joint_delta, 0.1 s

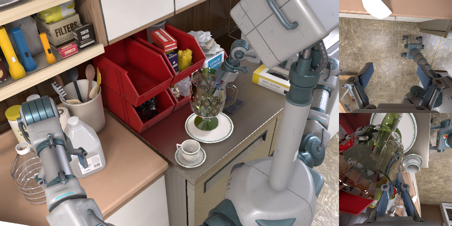R joints 136 69 -123 105 -68 74 -42, 484 -340 273, 28 27 -92, -93 30 -19, 6. L joints -4 134 28 87 136 -107 18, 366 393 480, 0 0 -100, 0 -100 0, 96. Torso joints 427. Base. Camera -224 539 1158, 57 -49 -66, -69 -72 -5

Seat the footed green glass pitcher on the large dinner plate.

R507505502512487497507494 L502498499502499500501500 B500500500
